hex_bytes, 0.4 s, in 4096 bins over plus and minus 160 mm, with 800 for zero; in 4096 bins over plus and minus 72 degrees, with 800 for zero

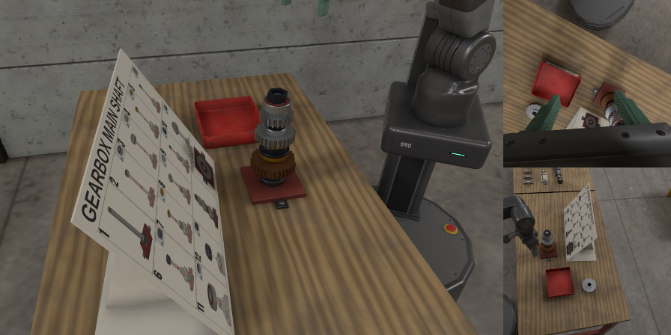R 105 227 807, 0 100 0, 69 0 -72, 80. Base. Camera 537, 1 61 79, 100 -2 0

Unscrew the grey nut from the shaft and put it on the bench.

62393F8508027FD9C745D800800800
